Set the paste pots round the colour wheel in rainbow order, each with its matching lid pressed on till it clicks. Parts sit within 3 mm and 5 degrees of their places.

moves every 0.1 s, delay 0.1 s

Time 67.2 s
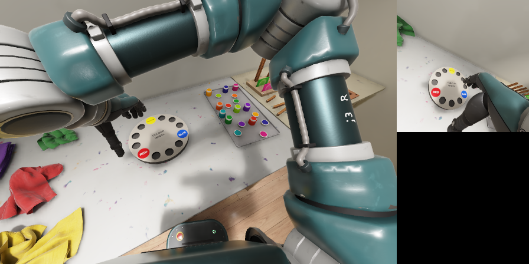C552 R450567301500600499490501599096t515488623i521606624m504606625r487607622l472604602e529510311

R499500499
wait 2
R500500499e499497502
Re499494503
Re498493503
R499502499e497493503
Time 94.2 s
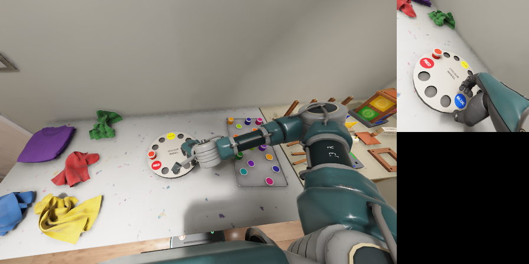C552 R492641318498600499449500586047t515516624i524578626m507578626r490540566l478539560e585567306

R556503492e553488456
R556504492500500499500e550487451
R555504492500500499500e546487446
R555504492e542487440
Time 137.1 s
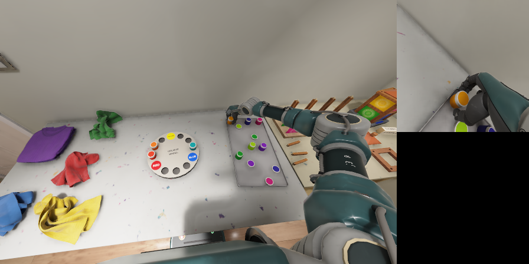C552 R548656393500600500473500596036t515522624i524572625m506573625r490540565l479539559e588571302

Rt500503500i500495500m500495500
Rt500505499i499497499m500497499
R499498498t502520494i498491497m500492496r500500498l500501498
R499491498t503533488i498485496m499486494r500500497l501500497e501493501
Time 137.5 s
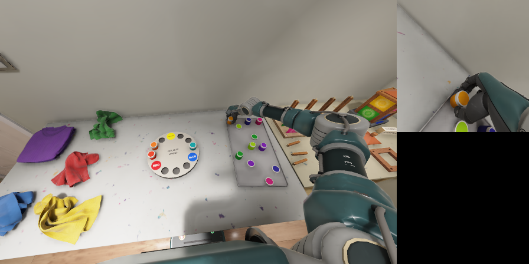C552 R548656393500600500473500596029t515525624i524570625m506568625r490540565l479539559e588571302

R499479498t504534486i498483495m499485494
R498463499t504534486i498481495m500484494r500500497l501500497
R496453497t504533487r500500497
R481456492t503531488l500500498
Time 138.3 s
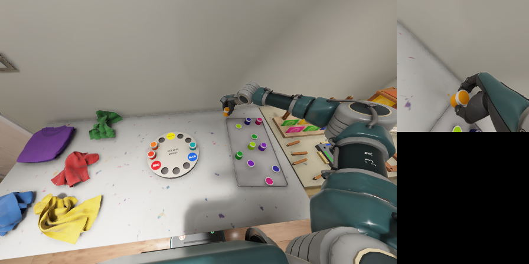C552 R532633388500600500472500596027t515527624i524569625m506568625r490540559l479540553e589560303

R446503480t502515496i499491498m500493498
R445502480500499500500t502516496r500501499l500501499
R445502480500499500500
R446503480500498500500t502519494i498489497m500492497r500501499l500501499e472505516
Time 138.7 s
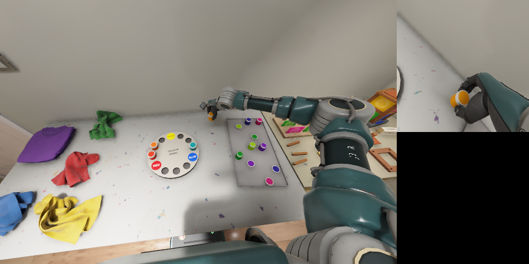C552 R507635379500600500470500595028t515526624i524569625m506568625r490541557l478541551e581564309

R446503481t502521494m500491497r499501499e469505516
R446502481500499500500e467507515
R446503480500499500500t502522493i498488497m500490497r499502499e465507514
R446502480500498500500e462507513
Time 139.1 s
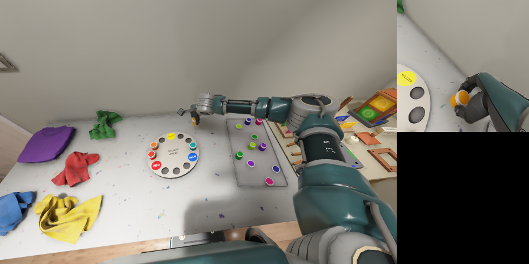C552 R487636372500600500469500595027t515526624i524569625m506568625r490542556l478542551e567566316

R446503481r500501500e460508511
R446503481500499500500e456508510
R446502481e457508507
R447502481501499500500e455507505
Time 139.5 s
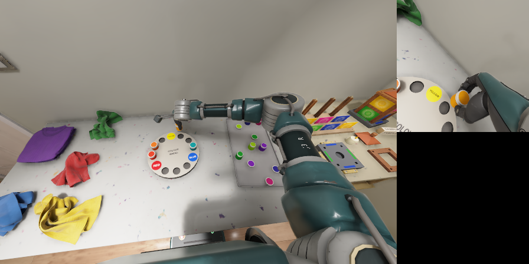C552 R464637364500600500467500594027t515526624i524569625m506568625r490543556l478542551e549569320

R450502482500498500500e457507502
R461502485t501521494i499488497m500491497e466505500
R474501490e477504499
R488501495e489503499
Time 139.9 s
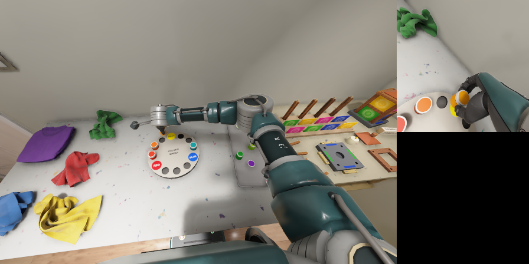C552 R446639358500600500465500594027t515526624i524569625m506568625r490543556l478542551e535571321

R496500498t502520494i498489497e495500500
Rt502519494m500492497e499500500
Rt502518495
R500501498i499490497
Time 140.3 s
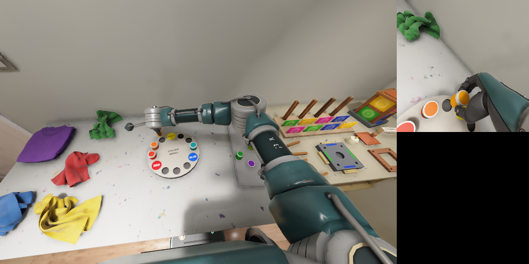C552 R444639357500600500465500594027t515526624i524569625m506568625r490543556l478542551e534571320

R500509498t502519494i499489497
R500519497
R499527497t502521494i498489497m500491497
R499528497i498488497
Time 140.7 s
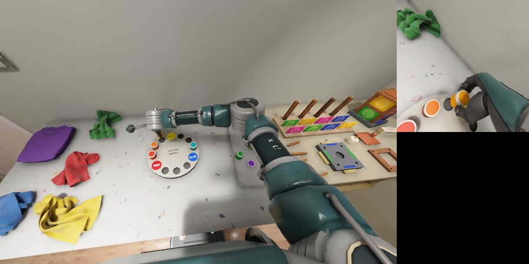C552 R444644356500600500465500594027t515526624i525569625m506568625r490543556l478542551e533575319

R500522498501500500500t502522493e495510497
R500515499
R499510499
R500509498
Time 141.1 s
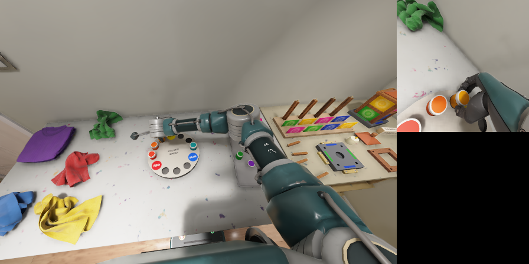C552 R444653356500600500465500594027t515526624i524569625m506568625r490543556l478542551e532579318

R500505499
hold
Rt503521494
hold
Rt502516496i498491498m500493498
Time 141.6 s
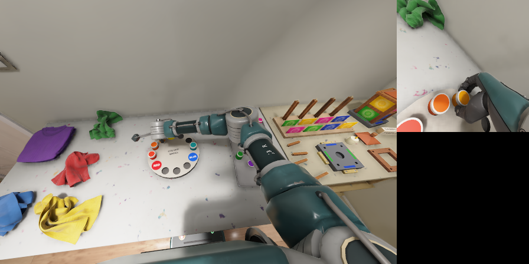C552 R444655356500600500465500594027t515526624i524569625m506568625r490543556l478542551e532580318

R499499499t500505499i499497499m500498499
R499498499t500499500i500501500m500501500
Rt500499500i500501500m500501500
Rt500499500i500502500m500502500
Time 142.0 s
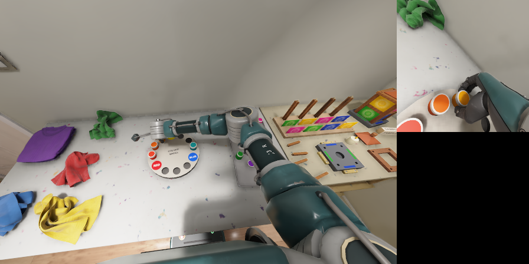C552 R444654356500600500465500594031t515524624i524571625m506569625r490543556l478542551e532580318

R500498499t500498500i500502500m500502500
R500495499t500494500i500506500m500506500r500499501l500499501
R500483499500500501500t500493500i500506500m500506500r500500503
R500473498499500502500i500503500r500498506l501498505
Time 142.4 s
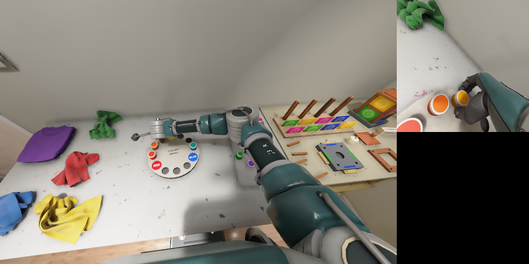C552 R444651356500600500465500594041t515519624i524576625m506575625r490542557l478541551e533578318

R503477493499500502500r500499504l501499504
R506490486499500502500r500498506l501498504
R507500484499500502500r500499505l501499503e511501500
R506506486499500502500r500499503e510503499
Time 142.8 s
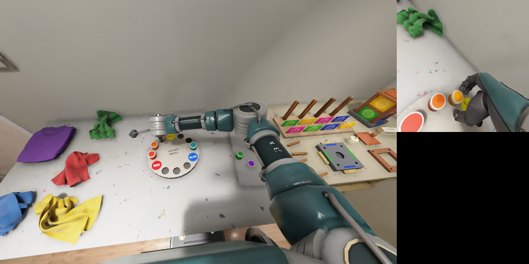C552 R446646352496600499465500594045t514517624i524576625m506577625r490540564l479539557e538576319

R503509491r500500502l500500502e504504499
R501512495
R499513496l500500501
R500517495l500501501
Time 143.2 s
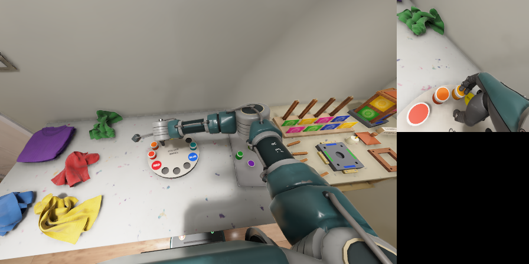C552 R447649350495600500465498594044t514517624i524576625m506576624r490540566l479539559e539578319

R500520494i500501500m501501501
R500522494m501502502
R500522494i500501501
Rm502503503
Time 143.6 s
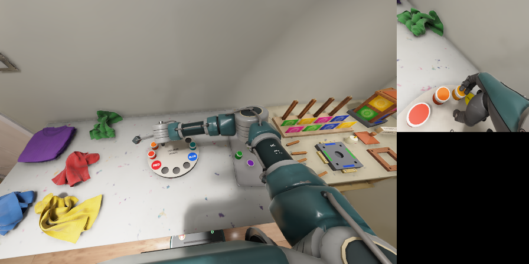C552 R446649351493600503465495594044t514517624i524576624m505575623r490540566l478539559e538580320

Ri500502502
hold
R501519495t501499500i500504502m502505504
R501507497
